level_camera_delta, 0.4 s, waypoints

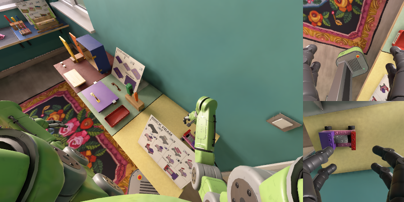R 269 747 314, 0 100 0, -61 0 79, 69, tips 19 -43 146, 18 42 147, -18 42 146, -18 -42 146. L -530 631 207, 0 100 0, 51 0 86, 126, tips 18 74 147, 18 -74 147, -18 -74 147, -18 74 147. Base. Camera 959, 0 82 57, 100 0 0

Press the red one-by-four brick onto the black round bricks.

R500499501500499500501t500500500i500500500m500500500r500500500 L500500500500502500500 B500499500
